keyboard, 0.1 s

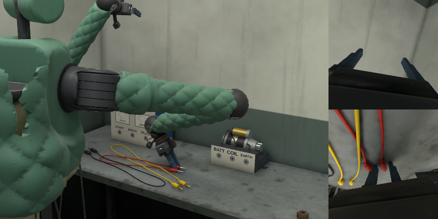R 55 850 2050, 47 86 -18, 34 0 94, 30. L -170 194 2261, 32 32 89, -94 0 34, 110. Base. Camera 867, 0 28 96, 100 0 0

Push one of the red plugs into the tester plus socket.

R> x30
